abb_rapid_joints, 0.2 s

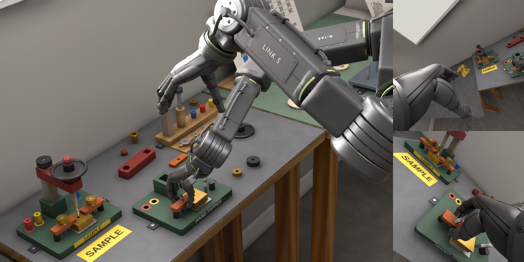R joints 82 -1 -115 70 52 -73 111, 574 41 52, 1 0 -100, 92 -39 0, 29, tips 12 18 105, 20 60 105, 5 60 105, -8 35 48, -18 35 43. L joints 164 67 -129 113 101 -81 40, 441 311 472, 0 0 -100, -100 0 0, 81, tips 13 10 103, 18 -89 104, 3 -90 105, -11 -90 102, -24 -88 86. Torso joints 800. Base. Camera 135 1287 1010, 26 -83 -50, -96 -26 -7
T_ROB_R: MoveAbsJ [82.1,-1.2,-114.7,70.2,51.5,-73.0,110.9], vmax, fine, tool0;
T_ROB_R: g_MoveTo 29.0;
T_ROB_R: Set_thumb [12.0,18.1,104.8];
T_ROB_R: Set_index [19.8,59.7,105.1];
T_ROB_R: Set_middle [5.3,59.8,105.3];
T_ROB_R: Set_ring [-8.5,34.6,47.9];
T_ROB_R: Set_little [-18.4,34.7,43.2];
T_ROB_L: MoveAbsJ [164.3,67.5,-129.3,113.2,100.7,-81.1,40.1], vmax, fine, tool0;
T_ROB_L: g_MoveTo 80.6;
T_ROB_L: Set_thumb [12.6,10.4,103.3];
T_ROB_L: Set_index [17.7,-89.0,104.3];
T_ROB_L: Set_middle [3.3,-89.5,105.2];
T_ROB_L: Set_ring [-10.5,-90.1,102.1];
T_ROB_L: Set_little [-23.7,-87.9,85.7];
Set_torso [799.9];
Set_base [0.0,0.0,0.0];

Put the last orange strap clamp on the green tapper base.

T_ROB_R: g_MoveTo 30.9;
T_ROB_R: Set_thumb [12.1,17.5,104.8];
T_ROB_R: Set_index [19.7,60.8,105.1];
T_ROB_R: Set_middle [5.2,60.8,105.3];
T_ROB_R: Set_ring [-8.5,34.4,51.9];
T_ROB_R: Set_little [-17.4,32.7,48.2];
Set_base [0.2,0.0,0.0];
